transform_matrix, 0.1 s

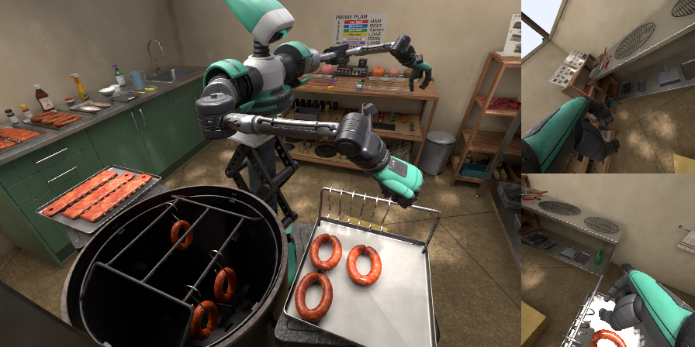R 623 -296 1170, -7 34 -94, 97 24 1, 5, tips 15 32 125, 16 61 126, 6 44 74, -10 40 66, -21 39 60. L 484 489 1193, 1 19 -98, -66 -74 -15, 31, tips 15 -24 125, 24 -70 125, 7 -70 126, -10 -40 66, -22 -39 60. Base. Camera 695 -839 1566, -55 62 -56, 78 63 -6
right matrix: -0.234 0.970 -0.072 0.623 0.908 0.244 0.340 -0.296 0.347 0.014 -0.938 1.170; gripper: 0.005; thumb: 0.015 0.032 0.125; index: 0.016 0.061 0.126; middle: 0.006 0.044 0.074; ring: -0.010 0.040 0.066; little: -0.021 0.039 0.060
left matrix: 0.751 -0.661 0.011 0.484 -0.650 -0.736 0.188 0.489 -0.116 -0.148 -0.982 1.193; gripper: 0.031; thumb: 0.015 -0.024 0.125; index: 0.024 -0.070 0.125; middle: 0.007 -0.070 0.126; ring: -0.010 -0.040 0.066; little: -0.022 -0.039 0.060
base: 0.000 0.000 0.000

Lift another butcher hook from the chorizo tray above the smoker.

right matrix: -0.245 0.967 -0.065 0.622 0.909 0.252 0.333 -0.290 0.338 0.022 -0.941 1.154; index: 0.015 0.061 0.126
left matrix: 0.750 -0.661 0.010 0.485 -0.651 -0.736 0.188 0.489 -0.117 -0.148 -0.982 1.193; little: -0.021 -0.039 0.060
